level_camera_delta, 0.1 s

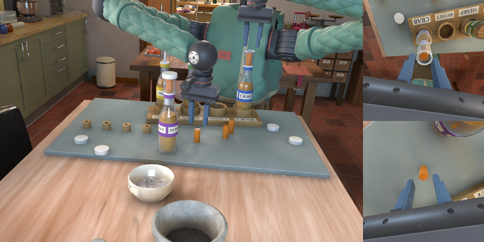R 72 433 1009, 0 100 0, -93 0 37, 36. L 255 219 1215, 0 100 0, -93 0 37, 32. Base. Camera 1449, 2 40 92, 100 -4 0

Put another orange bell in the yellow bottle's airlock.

R500500500 L507492471500500500504 B500500500
